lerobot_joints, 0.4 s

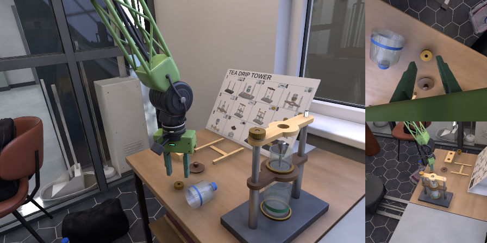R joints -3 58 97 0 25 -37, 902 45 49, -1 0 -100, -64 77 0, 44. Torso joints 736. Base. Camera 625 -455 445, 49 79 -37, 83 -55 -8
{"j1.pos": -3.0, "j2.pos": 57.6, "j3.pos": 97.4, "j4.pos": -0.1, "j5.pos": 25.4, "j6.pos": -36.7, "grip.pos": 42, "t1.pos": 736.1, "forward.pos": 0.0, "left.pos": 0.0, "turn_left.pos": 0.0}

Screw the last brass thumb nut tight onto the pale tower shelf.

{"j1.pos": -3.0, "j2.pos": 58.0, "j3.pos": 97.3, "j4.pos": -0.1, "j5.pos": 24.9, "j6.pos": -36.6, "grip.pos": 42, "t1.pos": 736.0, "forward.pos": 0.1, "left.pos": 0.0, "turn_left.pos": 0.0}
